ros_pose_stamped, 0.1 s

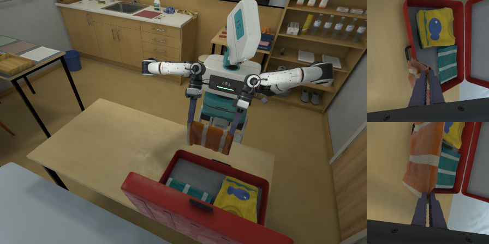R 450 -105 270, 51 8 -86, 86 -1 51, 7. L 451 109 271, 49 -9 -86, 87 -1 50, 7. Base. Camera 1172 122 968, -68 -25 -69, -37 93 3
right_pose: {position: {x: 0.4501, y: -0.1050, z: 0.2704}, orientation: {x: 0.676, y: 0.687, z: 0.215, w: 0.156}}
right_gripper: {position: 0.0065}
left_pose: {position: {x: 0.4515, y: 0.1089, z: 0.2707}, orientation: {x: 0.693, y: 0.672, z: 0.152, w: 0.211}}
left_gripper: {position: 0.0070}
base: {forward: 0.0000, left: 0.0000, turn_left: 0.000}

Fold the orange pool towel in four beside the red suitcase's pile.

right_pose: {position: {x: 0.4506, y: -0.1049, z: 0.2700}, orientation: {x: 0.677, y: 0.687, z: 0.215, w: 0.156}}
right_gripper: {position: 0.0044}
left_pose: {position: {x: 0.4524, y: 0.1096, z: 0.2713}, orientation: {x: 0.694, y: 0.671, z: 0.152, w: 0.211}}
left_gripper: {position: 0.0053}
base: {forward: 0.0211, left: 0.0000, turn_left: 0.002}
